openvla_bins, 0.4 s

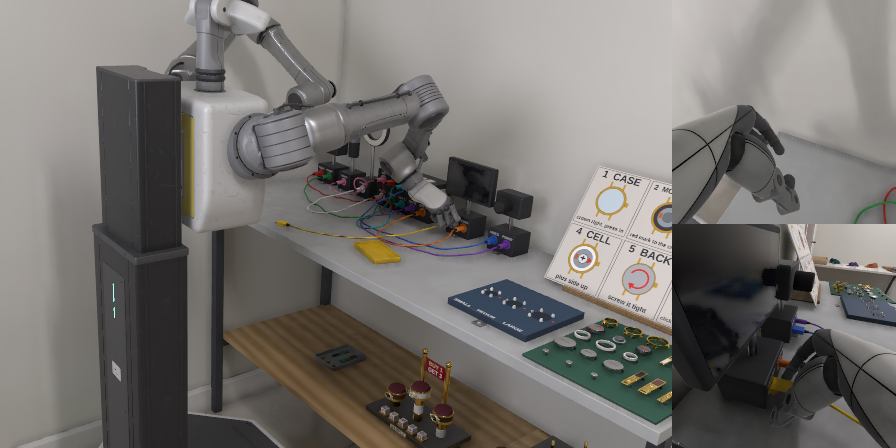R 309 4 2011, 35 75 56, 59 29 -75, 6, tips 17 36 122, 18 67 123, 7 49 67, -12 46 60. L -172 -234 2106, 7 60 80, 98 11 -17, 17, tips 16 -27 123, 17 -74 124, 7 -47 80, -11 -43 71. Base. Camera 655, 6 -95 -32

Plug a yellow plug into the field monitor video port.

120 114 117 128 128 128 24 128 125 127 128 131 127 128 128 128 128 128 128 131 139 123 129 113 123 43 128 128 128 128 128 128 128 128 128 128 128 128 128 128 128
